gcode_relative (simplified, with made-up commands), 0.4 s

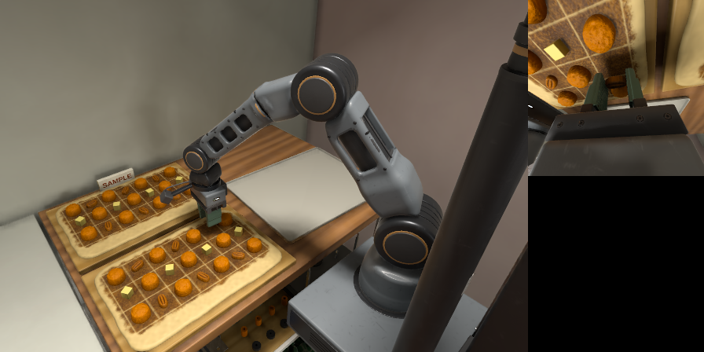R 487 179 67, -1 -1 -100, 99 -11 -1, 31. Base. Camera -134 545 670, 62 -55 -56, -66 -75 1

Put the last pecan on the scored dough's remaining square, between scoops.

G91 G1 X-2.0 Y5.2 Z-23.7 A0.0 B0.0 C0.0 S29.9
